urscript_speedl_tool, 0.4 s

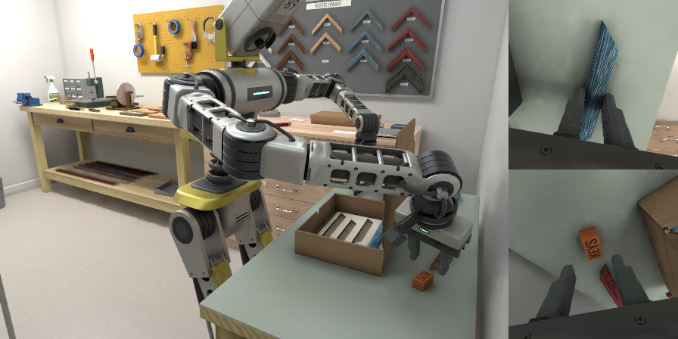R 323 356 588, 24 91 35, -65 -12 75, 44. L 361 397 1141, 0 100 1, -76 0 65, 21. Base. Camera 417, 0 29 96, 100 1 0

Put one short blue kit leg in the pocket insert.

speedl(in_tool([0.000, 0.000, 0.000, 0.00, 0.00, 0.00]), a=5) # right
rq_move(153) # right
speedl(in_tool([0.019, -0.005, -0.126, 0.04, 0.00, 0.36]), a=5) # left
rq_move(254) # left
set_base([0.000, 0.000, 0.000])
